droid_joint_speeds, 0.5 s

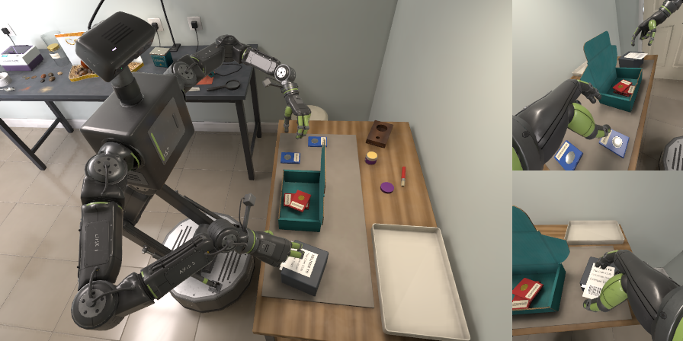R joints 63 65 -71 118 51 -50 86, 501 -186 956, 10 54 -84, 97 -22 -3, 76, tips 15 2 124, 24 91 125, 6 96 125, -10 40 66, -22 39 60. L joints 41 79 -49 107 122 -42 -26, 435 261 961, -5 -46 -89, -79 57 -24, 57, tips 15 -11 125, 24 -83 126, 6 -82 125, -10 -40 66, -21 -39 60. Torso joints 424. Base. Camera 607 -579 1764, -24 60 -76, 96 27 -9

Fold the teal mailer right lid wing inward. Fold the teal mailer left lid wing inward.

[-0.06, -0.20, 0.04, -0.33, 0.13, 0.36, -0.09, 0.63, 0.000, 0.038, 0.001, 0.000, -0.038, 0.001, 0.000, -0.044, 0.001, 0.000, 0.000, 0.000, 0.000, 0.000, 0.000, 0.11, -0.03, -0.26, 0.06, -0.36, 0.63, 1.07, 0.61, 0.000, -0.014, 0.000, -0.002, 0.022, -0.001, 0.000, 0.019, -0.001, 0.000, 0.000, 0.000, 0.000, 0.000, 0.000, 0.001, 0.000, 0.000, 0.000]
